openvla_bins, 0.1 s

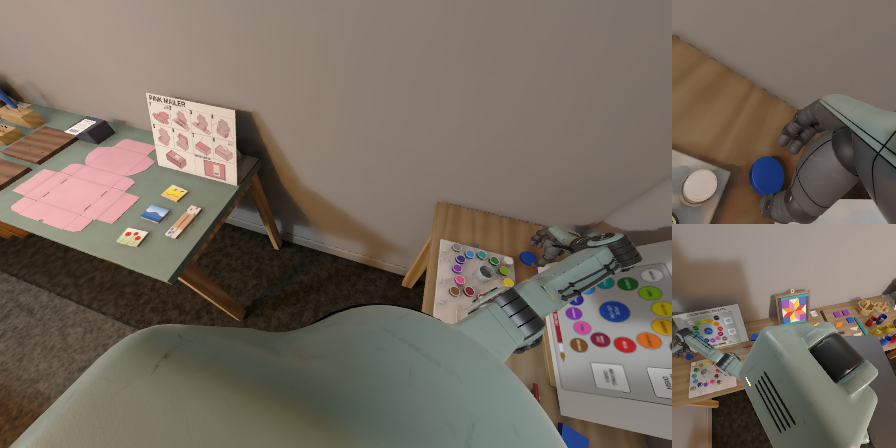R 678 99 805, 0 57 82, 47 -72 51, 66, tips 19 13 148, 31 99 150, 8 99 150, -13 48 80. Base. Camera 765, 0 -57 -82

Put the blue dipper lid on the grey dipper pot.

128 128 128 128 128 128 146 128 128 128 128 128 128 128 128 128 128 128 128 128 128 128
